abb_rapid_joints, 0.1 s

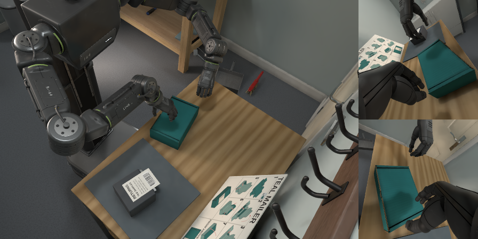R joints 82 34 -97 120 56 -65 52, 426 -20 981, -12 -12 -99, 74 65 -17, 45, tips 13 11 105, 18 67 105, 4 71 105, -11 71 102, -22 69 93. L joints 52 55 -63 99 95 -59 -42, 488 183 955, -3 -3 -100, -27 96 -2, 4, tips 13 -31 105, 18 -48 105, 3 -47 105, -10 -47 102, -23 -48 92. Torso joints 796. Base. Camera 759 -546 1868, -25 51 -83, 85 52 7
T_ROB_R: MoveAbsJ [81.7,34.2,-97.4,119.8,56.2,-65.0,51.7], vmax, fine, tool0;
T_ROB_R: g_MoveTo 44.9;
T_ROB_R: Set_thumb [12.6,11.4,104.6];
T_ROB_R: Set_index [17.7,67.3,105.2];
T_ROB_R: Set_middle [3.5,70.6,104.9];
T_ROB_R: Set_ring [-10.6,70.5,102.4];
T_ROB_R: Set_little [-22.4,68.8,93.3];
T_ROB_L: MoveAbsJ [52.4,55.1,-62.5,99.3,95.1,-59.3,-42.0], vmax, fine, tool0;
T_ROB_L: g_MoveTo 3.8;
T_ROB_L: Set_thumb [13.0,-30.9,104.5];
T_ROB_L: Set_index [17.7,-48.0,105.3];
T_ROB_L: Set_middle [3.4,-46.5,105.3];
T_ROB_L: Set_ring [-10.4,-46.7,102.1];
T_ROB_L: Set_little [-23.4,-47.9,91.8];
Set_torso [796.1];
Set_base [0.0,0.0,0.0];

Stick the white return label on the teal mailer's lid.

T_ROB_R: MoveAbsJ [86.9,39.5,-96.8,111.6,76.4,-65.8,25.4], vmax, fine, tool0;
T_ROB_R: g_MoveTo 38.8;
T_ROB_R: Set_thumb [12.7,12.7,104.3];
T_ROB_R: Set_index [17.7,67.0,105.1];
T_ROB_R: Set_middle [3.5,69.2,105.0];
T_ROB_R: Set_ring [-10.6,69.9,102.3];
T_ROB_R: Set_little [-23.0,72.3,91.9];
T_ROB_L: MoveAbsJ [52.0,56.7,-62.2,101.0,94.8,-58.7,-42.0], vmax, fine, tool0;
T_ROB_L: g_MoveTo 0.0;
T_ROB_L: Set_thumb [13.0,-35.4,104.5];
T_ROB_L: Set_index [17.7,-43.0,105.3];
T_ROB_L: Set_middle [3.4,-42.0,105.3];
T_ROB_L: Set_ring [-10.4,-42.2,102.1];
T_ROB_L: Set_little [-23.4,-44.4,91.8];
Set_base [0.0,-0.1,0.0];
